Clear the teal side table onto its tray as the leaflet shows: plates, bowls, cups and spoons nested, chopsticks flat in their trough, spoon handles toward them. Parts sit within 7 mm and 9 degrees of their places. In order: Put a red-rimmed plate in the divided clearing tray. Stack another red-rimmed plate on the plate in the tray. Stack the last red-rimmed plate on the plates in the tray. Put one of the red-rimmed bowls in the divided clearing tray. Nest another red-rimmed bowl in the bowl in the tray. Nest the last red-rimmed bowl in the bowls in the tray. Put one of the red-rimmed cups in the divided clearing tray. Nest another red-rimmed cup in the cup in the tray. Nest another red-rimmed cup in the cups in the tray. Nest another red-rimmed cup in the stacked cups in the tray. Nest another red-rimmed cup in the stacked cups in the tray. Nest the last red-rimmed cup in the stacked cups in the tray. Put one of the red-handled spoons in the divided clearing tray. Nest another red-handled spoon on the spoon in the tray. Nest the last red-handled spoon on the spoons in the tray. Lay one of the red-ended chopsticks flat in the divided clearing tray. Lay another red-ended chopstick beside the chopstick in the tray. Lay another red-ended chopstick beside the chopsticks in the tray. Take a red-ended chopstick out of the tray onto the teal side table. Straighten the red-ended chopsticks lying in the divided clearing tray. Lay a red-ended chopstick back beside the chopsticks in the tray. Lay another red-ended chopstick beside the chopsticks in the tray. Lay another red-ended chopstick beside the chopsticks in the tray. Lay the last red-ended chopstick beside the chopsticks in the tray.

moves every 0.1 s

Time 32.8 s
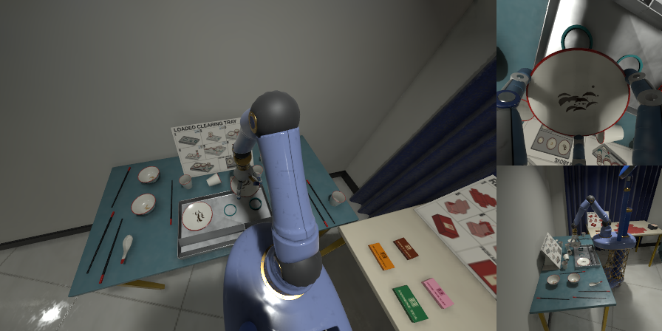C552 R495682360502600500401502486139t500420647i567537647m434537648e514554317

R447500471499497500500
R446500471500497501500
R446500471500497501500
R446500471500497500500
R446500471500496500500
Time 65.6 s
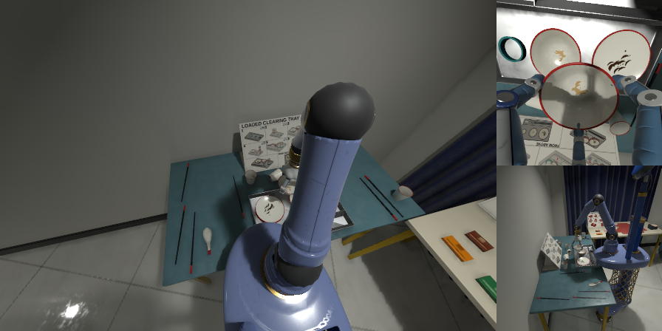C552 R554670353502600500402502519103t500437647i551528646m450528647e537544305

R550509479499500498500
R537513485
R523514491
R510509496
R503502498
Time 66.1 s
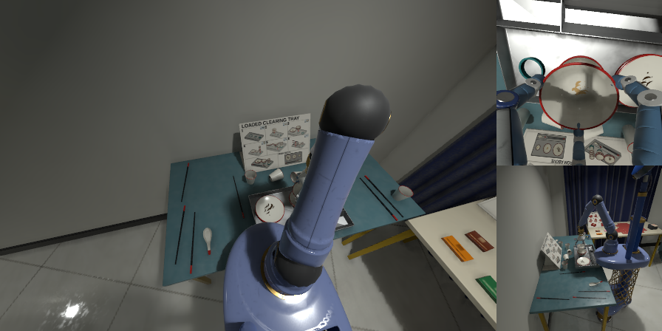C552 R568676348504600500402504519103t500437647i551528646m450528647e545546307

hold
hold
R499510501
R498521501500500499500
R499526501
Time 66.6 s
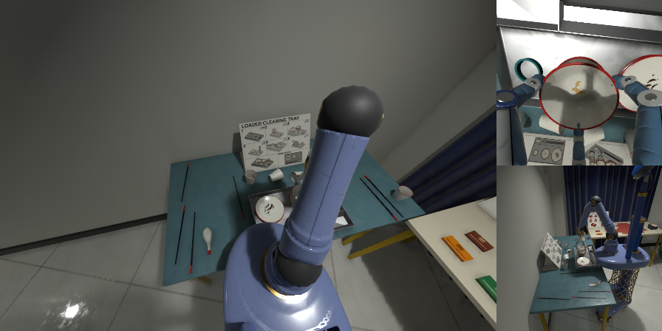C552 R568681348505600499402505519103t500437647i551528646m450528647e546548310

R499526500
R500522499
R500516499
R500508500
Rt500506500i489495500m511494500
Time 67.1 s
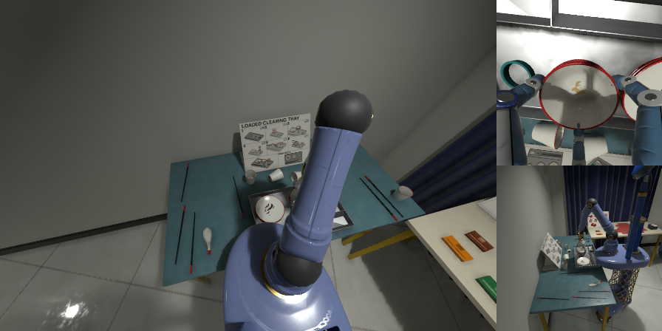C552 R568690348505600500402505519103t500437647i552528646m450528647e549554318

Rt500502500i496498500m504498500
Rt500499500i501500500m499500500
Rt500499500i501501500m499501500
Rt500498500i501501500m499501500
Rt500498500i501501500m499501500
Rt500495500i505503500m494504500
Rt500493499i508506500m489507500
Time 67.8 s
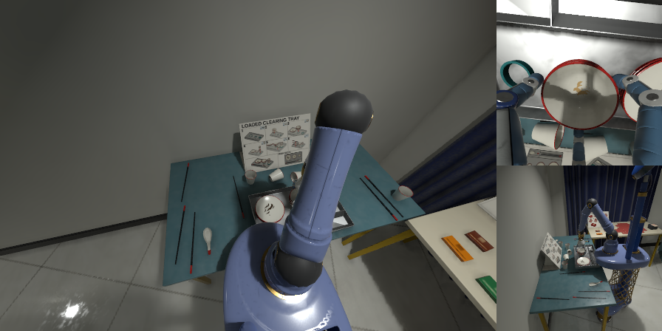C552 R568690348505600500402505519111t500433647i555530646m446530646e549554318

R500500500t500496499m492506500
Ri503503500m496503500
hold
hold
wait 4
R500491500e494495494
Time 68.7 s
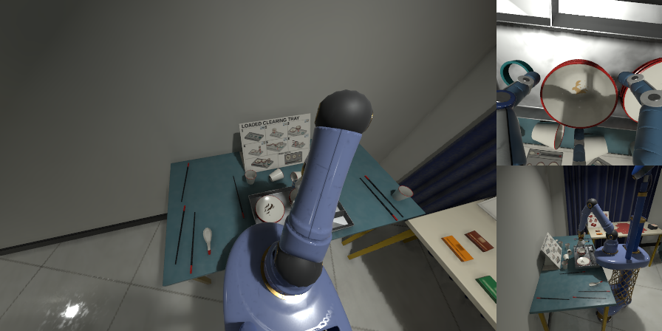C552 R568690348505600500402505519125t500429646i561535646m439535647e548554318

R499482503501501500500t500506500i497499500m503499500e491490489
R497479514504509499500t500511500i492496500m507496500
R495483527507518498500t500513500i489494500m510494500
R494488537509526497500i489494500m510494500
R493493540511530495500i489494500m510494500
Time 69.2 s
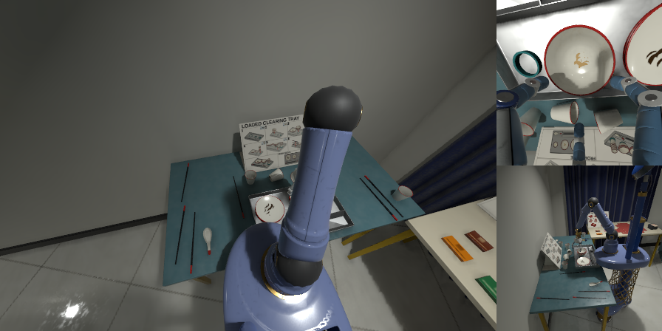C552 R565681360509599508412504547099t500443646i549529646m449529647e541551315

R492497541512532493500t500503500i489494500m511494500
R491499542511533492500t500504500i490493500m511494500
R491501543510533490500t500507500i490494500m511494500
R492504542509532489500t500508500i490494500m510494500
R492507542508532488500t500509500i490494500m510494500
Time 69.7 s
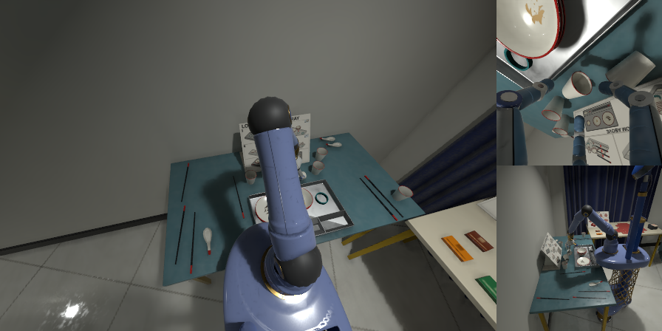C552 R562682380529595513450503586073t500450646i535521647m464521647e515562326

R492509540506530488500t500511500i490494500m510494500
R492513532504521490500t500512500i490494500m511494500
R495515521503511494500t500512500i490495500m511494500
R499510510t500512500i496498500m505497500
R500504503501501499500t500512500i496498500m504497500
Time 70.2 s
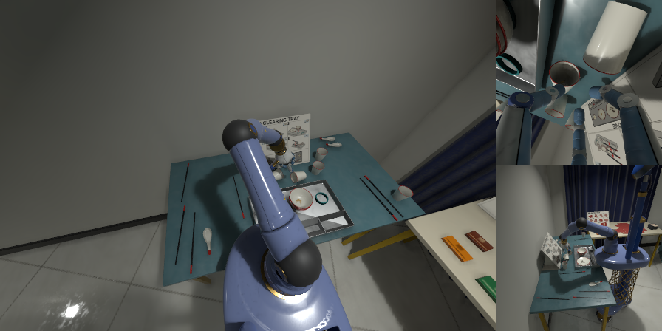C552 R559688394544589506481502598038t500470646i522513647m478513647e498582335

R500501500t500502500i496497499m504497499
Rt500507497i486492494m514492494
R501500500500499501500t500503500i500499500m501500500
R503498499499494502500t500506498i496498498m504498498
R506497497499488503500t500506498i496498498m504498498
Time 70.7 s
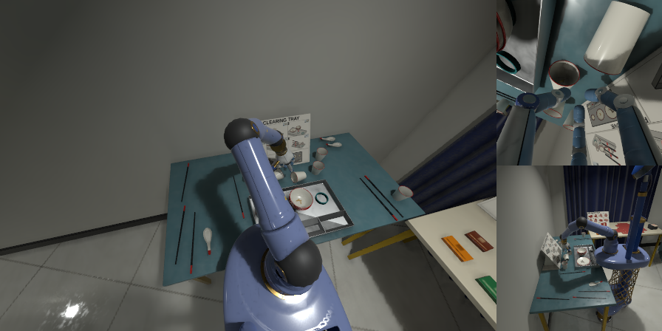C552 R560688394543590508478502598023t500477645i516509645m484509645e499581335

R509497496498481505500t500497500i502501500m498501500
R510499495497474507500t500479503i520511504m480511504
R510499495496470508500t500469503i532518504m468518504
R509499496495469508500t500474501i528516502m472516502
R509499497495469507500
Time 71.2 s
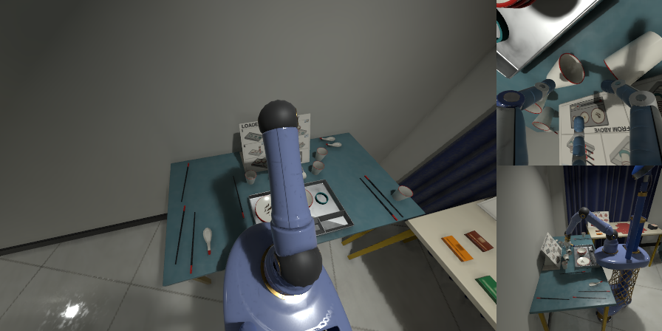C552 R564687392527595519436502577076t500452647i539522648m461522648e521567333

R509499497494469506500e553487493
R509499497493469506500t500499500e549493493
R509500497493469506500e546498494
R510500497492469505500e541501495
R509500497492469504500
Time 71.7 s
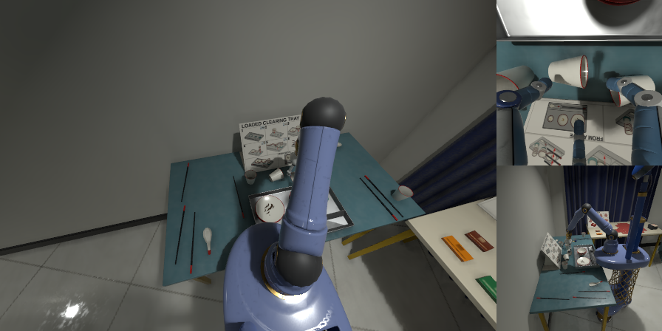C552 R568686391507598517405502530090t500447647i546526647m454526647e545564330

R509501497491469503500
R509501497491469502500
R508501498492470500500
R508501498492472499500
R507502498494478499500
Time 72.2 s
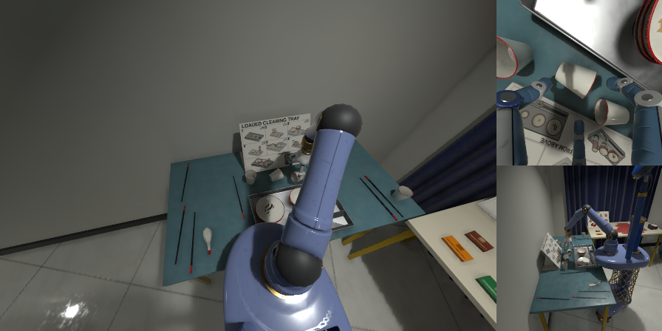C552 R573687390500600504403501475090t500447647i546526647m454526647e557568331

R507502498496486500500
R504502498498493500500
hold
hold
R500499500
hold
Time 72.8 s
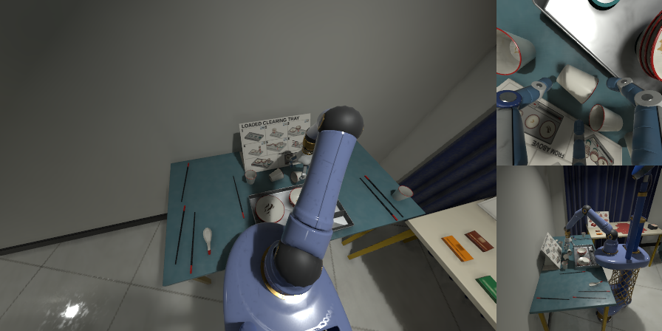C552 R574687389500600500408500462090t500447647i546526647m454526647e559570331

hold
R502511501500504500500
R504522502500507500500
R503529501500505500500
R501529500
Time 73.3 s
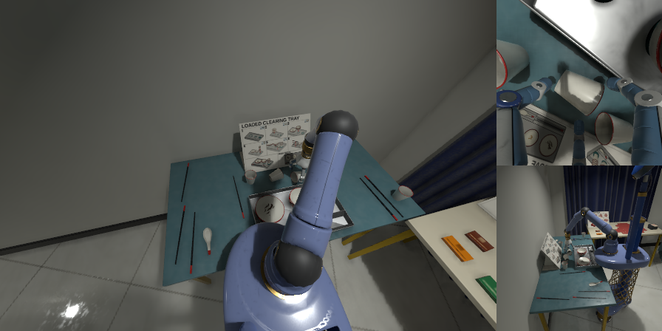C552 R575697389500600500405500468090t500447647i546526647m454526647e560575334

R500524500
R500517500
R500509499
hold
Rt500505500i496497500m504498500
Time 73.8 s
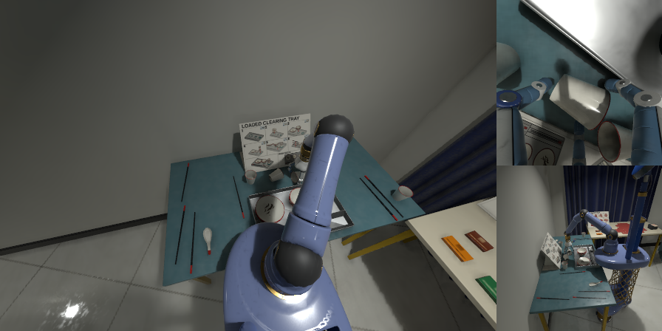C552 R575702390500600499405499468088t500447647i543526647m454526647e561580337

Rt500511500i492494500m509495500
Rt500512500i490493500m510495500
Rt500512500i491494500m510494500
Rt500505500i496497500m505497500
Rt500501499i497499499m503499499
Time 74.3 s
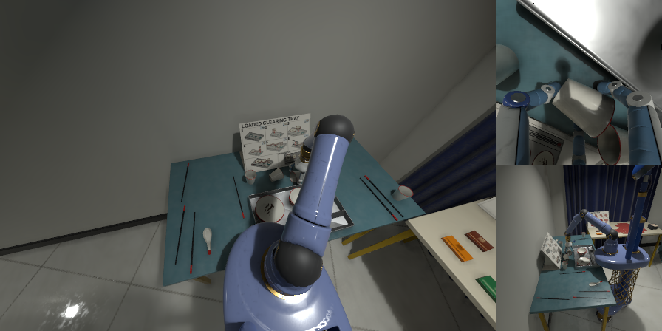C552 R576703389500600500405500468064t500461647i534519647m464520647e561580337

Rt500504499i492496498m508497498
Rt500509497i487493496m513493496
Rt500510498i486492496m514493496
Ri486493496
Rt500508499i486494497m514494497
Ri486495497
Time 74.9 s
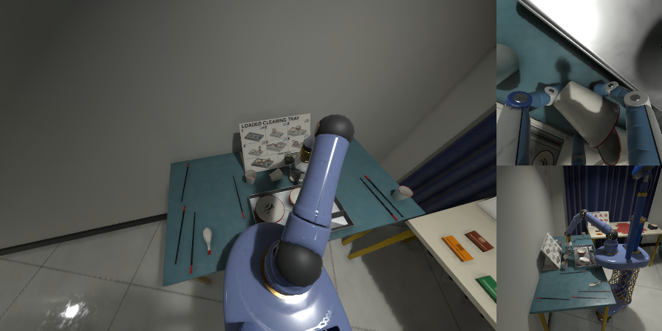C552 R576703389500600500405500468052t500468645i530515646m468517646e561580337

Rt500506499i487496497
R500495500t500504499i490498498m510497498
R501487500t500501500i493499499m507499499
R506477500500499499500t500499500i495500499m505500499
R514467500501497498500t500498500i496501499m504501499
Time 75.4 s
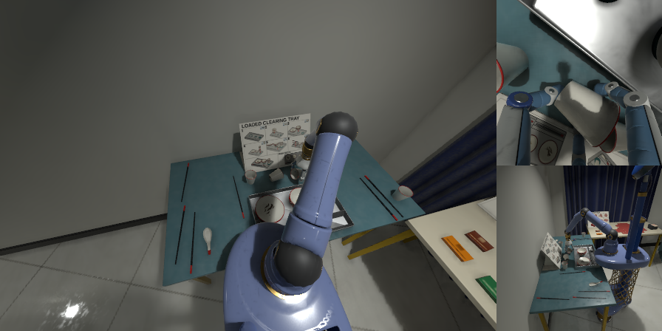C552 R577696389501600500406501467054t500467646i530516646m468518646e561576335

R527464500501495497500t500498500i497501499m503501500
R540467498501493496500i497499499m503499500
R550476498502491495500t500503500i494497499m507497499e514493488
R555485498502491495500t500506498i490495497m511494497e517500491
R558494498502491495500t500506498
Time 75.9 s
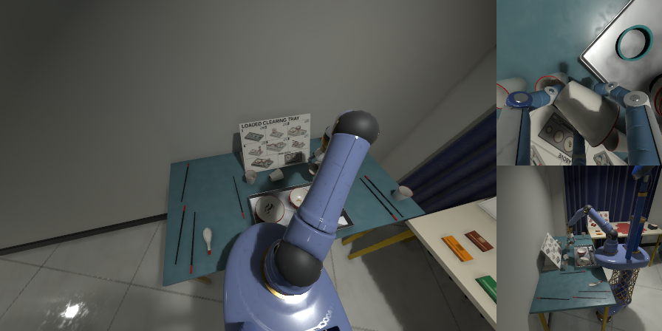C552 R601683389508600505412509454053t500467645i530516646m468517646e567571328

R558504498502491495500t500504499i491497498m508496498
R557513498503491495500t500501500i493498499m507498499
R554521498504491495500i494499499m506498499
R547529497504491495500t500501500m506499499
R537537498503492495500i495499499m505499499
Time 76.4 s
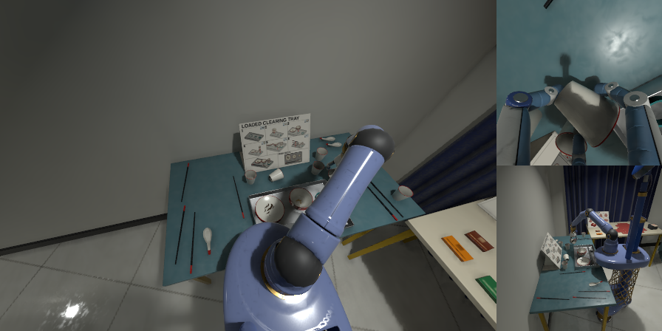C552 R629693388515598512422519441053t500467646i530516646m468517646e582582326

R525537499503494496500t500500501
R513531500i496500499m504500499
R504521500
R500512500t500500499i497500499m503500499
R500505500t500499500i498501500m502501500
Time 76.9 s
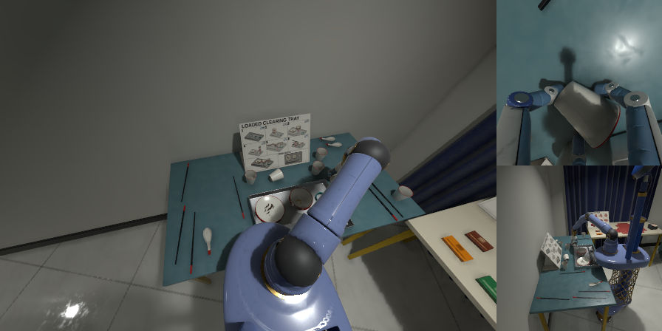C552 R635705388517598514424522438054t500467646i530516646m468518646e588593327

Ri500501500m502499500
Ri501501501m502499501
hold
Rm502499500
Rm501500500
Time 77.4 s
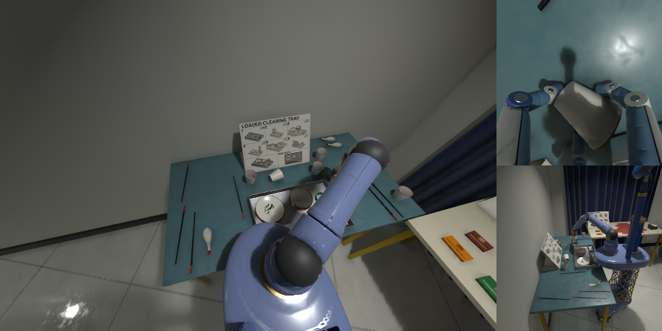C552 R635705388517597514424522439054t500465647i531518647m470517647e588593327

hold
Rt500497500i501501500m498501500
Rt500492500i506504500m493504500
Rt500487500i511506500m489507500
Rt500486500i513507500m487507500
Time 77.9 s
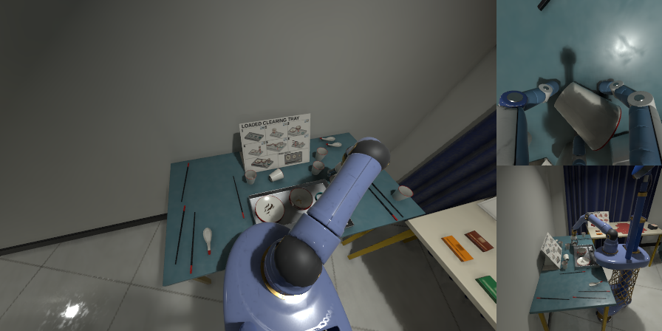C552 R635705388517597514424522439068t500458647i536521647m464521647e588593327

Rm490506500
Rm492505500
hold
Rm495503500
hold
hold
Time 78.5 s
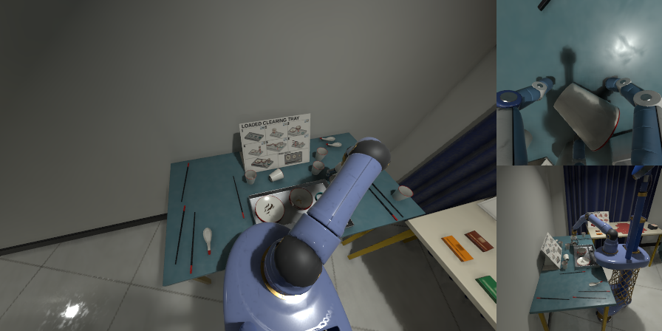C552 R635705388517598514424522439088t500448647i545526647m454526647e588593327

R500490500m497503500
R500479501
R499470500m501500500
R498468500501503501500t500503500i498499500
R496474500503514504500t500508500i493496500m507495500
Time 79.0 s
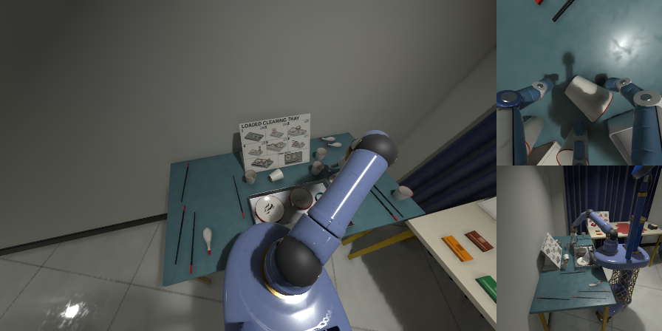C552 R634693388517597515422522442088t500450647i544525647m453527647e586586325

R494482499506525507500t500512500i490495500m510494500
R491488499509531508500t500512500i490494500m510494500
R489489499510532507500t500512500i489494500m510494500
R487491499511531505500t500512500i489494500m510494500
R486493499512531504500t500513500i488493500m511494500e482481500
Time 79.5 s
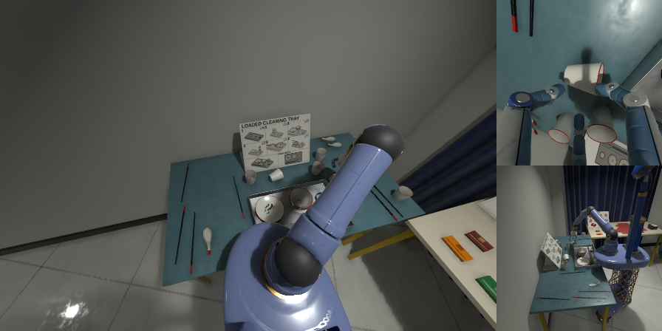C552 R629687387515596524401517496051t500469647i528517647m468518647e582577322

R485494498512532503500t500506500i490494500m511494500
R484495498512532502500t500506500i494497500m510494500
R484497498512531500500t500504499i495497498m503498499
R483498499512531499500t500511496i488493494m510494495
R483500500512532497500t500501499i498499499m502499499
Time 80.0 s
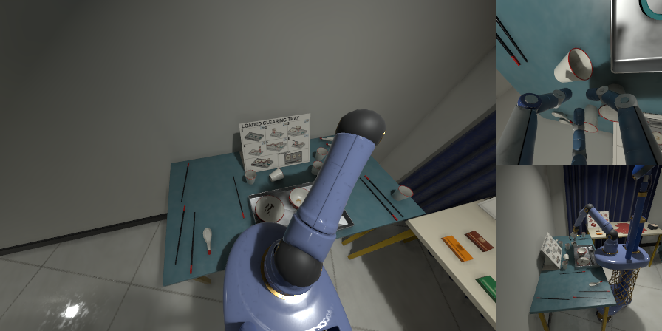C552 R620685387530590532417509555023t500481645i515509644m481511644e568568326

R483502500511532495500t500504499i494497498m507496498
R484504500511531494500t500495502i505503502m498501502
R486506500510530493500i505502502
R490508501507523493500i505503502
R492509502504514495500m499501501
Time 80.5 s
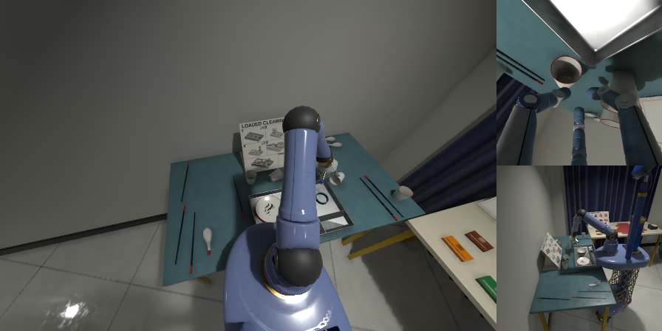C552 R614688386552581526453502588030t500477646i519511646m480511646e539575339

R496507500501506497500
R498503500500502499500
hold
R500500500
R501502499500499500500
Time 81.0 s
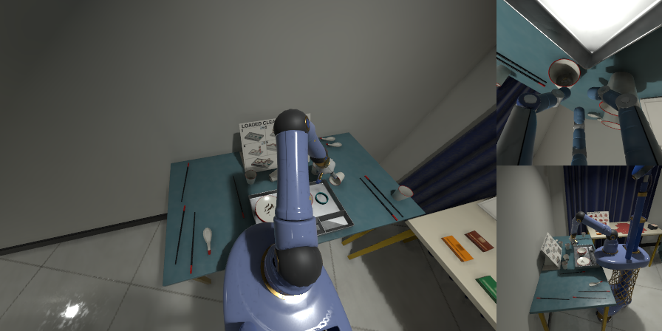C552 R613690386554580524457502590030t500477646i520512646m480512646e533579342

R504511499500496500500
R507521499500492500500
R511525502500492500500
R513524506500495500500
R511519507
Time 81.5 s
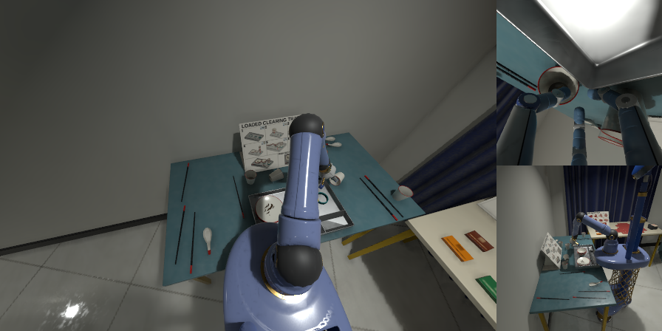C552 R618700388552580529448503586030t500477646i520512646m480512646e545583343

R508514505500499500500
R505507502
hold
hold
Rt500502500i498499500m502499500
Rt500505500i496498500m504498500
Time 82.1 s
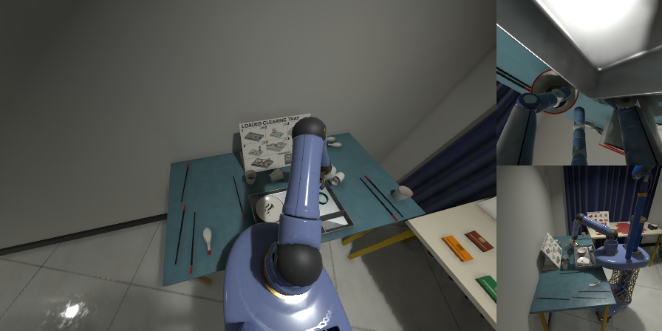C552 R620703389552580529448503585030t500477646i519511646m480512646e548587345

Rm504497500
Rt500505500i496498500m504497500
Rt500504500i496497500m504497500
Rt500504500m504498500
Rt500504500i496497500m504498500
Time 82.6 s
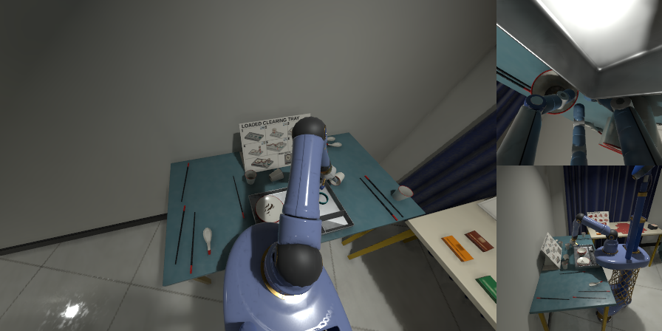C552 R620703389552580529448503585017t500484646i514508646m486508647e548587344

Rt500505500i496498500m505498500
Rt500505500i496498500m505497500
Rt500505500i496498500m505497500
Rt500505500i496497500m505497500
Rt500499500i495497500m503498500
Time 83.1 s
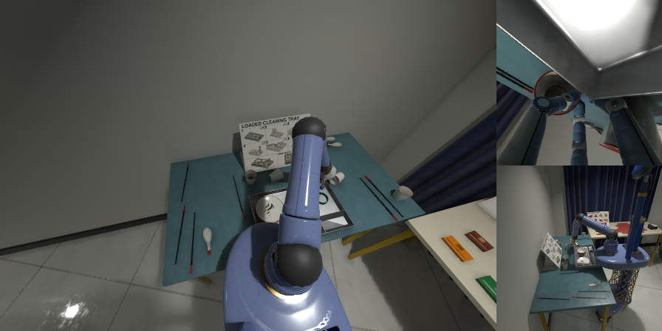C552 R620703389552580529448503585004t500491647i509505647m492505647e548587344

Rt500507496i491494494m510494494
Rt500515490i482489486m518489485
Rt500522486i476486479m525485478
Rm523486480
Rt500520488
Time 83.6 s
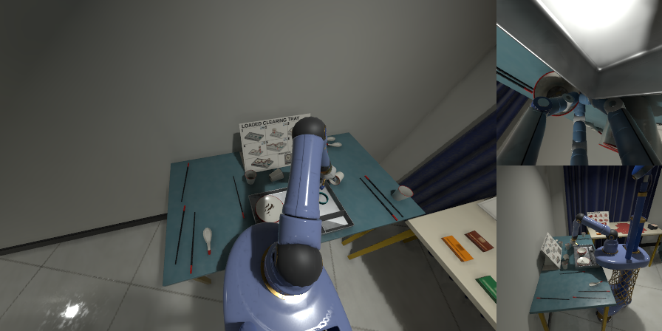C552 R620703389552580529448503585000t500492645i506503645m495503645e548587344

Rt500519488
hold
R500498500
R499491500500500501500
R499483499498499503500
R498474496492496509500i478487482
R495468493486493515500e512472481
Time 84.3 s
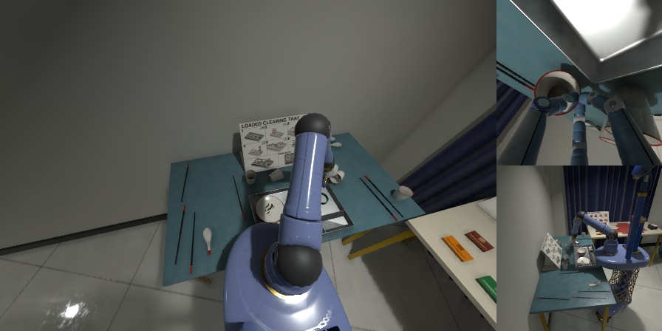C552 R619697388547584527445503584000t500492645i506504645m495503645e550580341

R492467489481492520500e513477483
R488469487477490522500e516487487
R485472483475490523500e517498493
R482477479474490522500
R480481477473490521500
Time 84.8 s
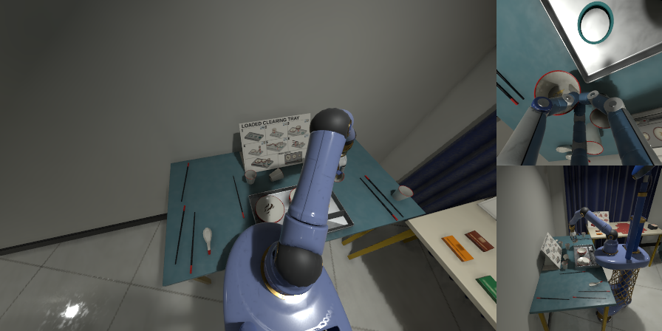C552 R611681380510599495429511570000t500492645i506503645m495503645e556574335

R479486476472490520500
R478490476471490519500
R476495476470489518500
R476501475469489517500
R477507476471491515500
